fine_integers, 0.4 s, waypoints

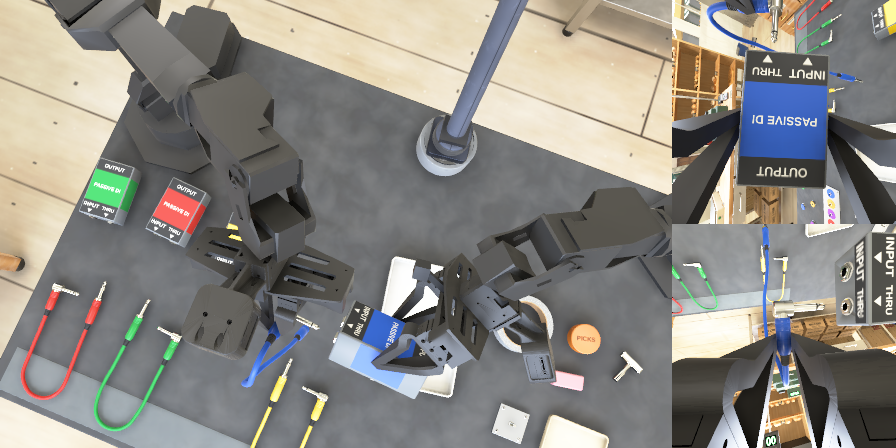R 367 -170 367, 58 12 -81, 4 98 17, 12. L 354 -48 339, 62 -55 -56, -60 13 -79, 65. Camera 346 -112 930, -17 -4 -98, -26 97 0
36733,-17011,36673,1137,25162,2024,1158,35423,-4755,33946,-14005,21631,-13155,6460

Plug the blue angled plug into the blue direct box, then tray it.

36960,-16333,36753,1135,25167,2022,158,35424,-4753,33968,-14007,21641,-13136,5866
